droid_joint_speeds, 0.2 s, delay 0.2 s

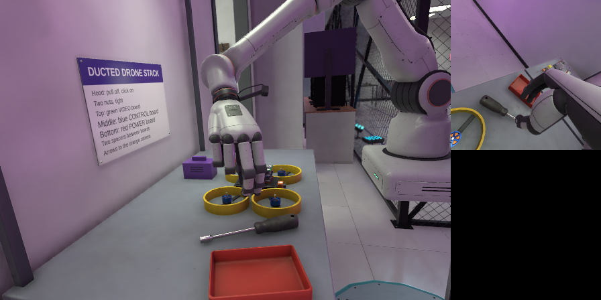R joints -22 29 95 22 78 -138, 507 334 991, -1 4 -100, -44 90 4, 47, tips 21 32 176, 34 100 178, 9 101 178, -14 57 94, -30 55 84. Torso joints 562. Base. Camera 383 887 1215, 28 -93 -25, -96 -27 -8

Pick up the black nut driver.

[0.00, -0.06, 0.23, 0.11, -0.15, -0.07, 0.66, 0.000, 0.000, 0.000, 0.000, 0.000, 0.000, 0.000, 0.000, 0.000, 0.000, 0.000, 0.000, 0.000, 0.000, 0.000, 0.000, 0.000, 0.000, 0.00]
